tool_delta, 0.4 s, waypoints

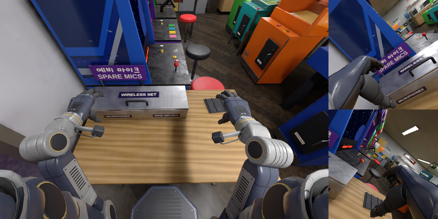R 227 402 315, -1 82 57, -1 -57 82, 90, tips 15 -6 125, 21 99 125, 4 100 126, -13 99 122, -27 97 106. L -265 401 323, 0 85 53, 1 53 -85, 90, tips 15 6 124, 21 -99 126, 4 -99 126, -12 -99 122, -28 -97 106. Base. Head 0 52. Camera 644, 0 79 61, 100 0 0

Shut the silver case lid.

R496499499501500500499t500500500i500500500m500500500r500500500l499503499 L495502498500500500499t500500500i500501500m500500500r500500500l500498499 B500500500
